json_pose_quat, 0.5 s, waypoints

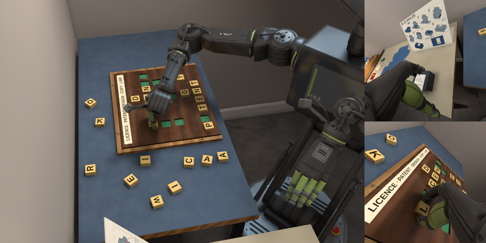R 380 -502 33, 0 0 -100, -59 -81 0, 31, tips 15 24 124, 23 70 125, 6 70 125, -10 43 56, -22 42 51. L 402 79 221, 1 0 -100, -100 0 -1, 96, tips 15 12 123, 21 -106 124, 4 -106 125, -13 -107 122, -28 -104 102. Base. Camera 1033 221 1016, -53 -47 -71, -67 75 0
{"right": {"position": [0.380, -0.502, 0.033], "rotation": [0.001, 0.951, -0.308, 0.002], "gripper": 0.031, "thumb": [0.015, 0.024, 0.124], "index": [0.023, 0.070, 0.125], "middle": [0.006, 0.070, 0.125], "ring": [-0.010, 0.043, 0.056], "little": [-0.022, 0.042, 0.051]}, "left": {"position": [0.402, 0.079, 0.221], "rotation": [0.002, -0.707, 0.707, -0.003], "gripper": 0.096, "thumb": [0.015, 0.012, 0.123], "index": [0.021, -0.106, 0.124], "middle": [0.004, -0.106, 0.125], "ring": [-0.013, -0.107, 0.122], "little": [-0.028, -0.104, 0.102]}, "base": [0.000, 0.000, 0.000]}

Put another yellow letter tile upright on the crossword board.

{"right": {"position": [0.394, -0.496, 0.058], "rotation": [0.001, 0.952, -0.308, 0.002], "gripper": 0.040, "thumb": [0.015, 0.019, 0.124], "index": [0.023, 0.074, 0.125], "middle": [0.006, 0.075, 0.125], "ring": [-0.010, 0.042, 0.058], "little": [-0.022, 0.041, 0.052]}, "left": {"rotation": [0.000, -0.707, 0.707, 0.000]}}
